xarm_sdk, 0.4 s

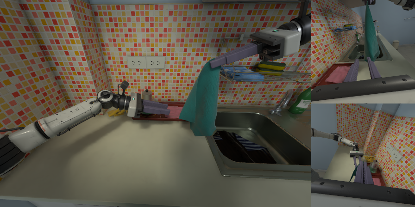R 554 -170 374, 20 88 -44, 98 -17 12, 2. L 584 -22 164, 17 -95 -27, -98 -17 0, 33. Base. Head 3 31. Camera 160 4 453, 85 4 -52, 5 -100 0
right.set_servo_cartesian([553.5, -169.7, 374.3, 165.2, -63.1, 93.3])
right.set_gripper_position(12)
left.set_servo_cartesian([583.9, -22.1, 163.5, 179.4, -74.6, -79.5])
left.set_gripper_position(219)
base.move(0.0, 0.0, 0.0)
head.move(2.8, 31.5)

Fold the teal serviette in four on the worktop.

right.set_servo_cartesian([554.0, -169.6, 374.4, 165.2, -62.3, 93.1])
right.set_gripper_position(19)
base.move(0.0, -0.1, 0.0)
head.move(2.8, 31.6)
